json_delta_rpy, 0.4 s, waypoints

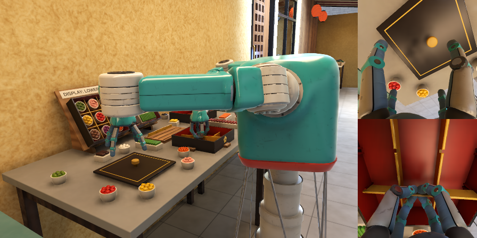R 358 -200 818, 0 0 -100, -55 83 0, 4, tips 0 -8 122, 8 0 121, 0 9 122, -9 0 121. L 503 179 894, 0 0 -100, 0 -100 0, 126, tips 0 73 123, 73 0 123, 0 -73 123, -73 0 123. Base. Camera 12 892 1188, 37 -90 -24, -93 -37 -4

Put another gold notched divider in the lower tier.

{"right": {"position": {"x": 0.4, "y": -0.5, "z": -13.3}, "rotation": {"roll": 0.0, "pitch": -0.1, "yaw": 0.1}, "grip": 0.00, "thumb": {"thumb_x": 0.0, "thumb_y": 11.1, "thumb_z": -7.0}, "index": {"index_x": -13.8, "index_y": -2.0, "index_z": -8.0}, "middle": {"middle_x": 0.0, "middle_y": -15.0, "middle_z": -10.0}, "ring": {"ring_x": 15.9, "ring_y": -2.0, "ring_z": -10.0}}, "left": {"position": {"x": 0.1, "y": -0.2, "z": 0.1}}}
